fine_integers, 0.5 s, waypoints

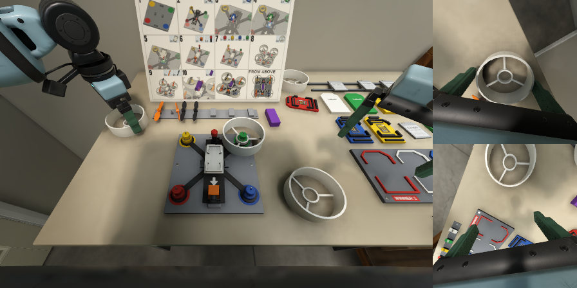R 392 -290 99, 0 0 -100, 70 71 1, 110. L 550 250 27, 0 0 -100, 71 71 0, 110. Base. Head 0 52. Camera 228 0 319, 62 0 -79, 0 -100 0
39180,-29013,9894,11865,29083,81,10985,55032,24977,2703,-12010,-28986,-55,10976,0,0,0,17,9064

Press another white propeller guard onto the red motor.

39177,-29014,9918,11866,29081,85,10985,55134,24991,2708,-12011,-28996,-53,9004,-1,4,0,9,9064
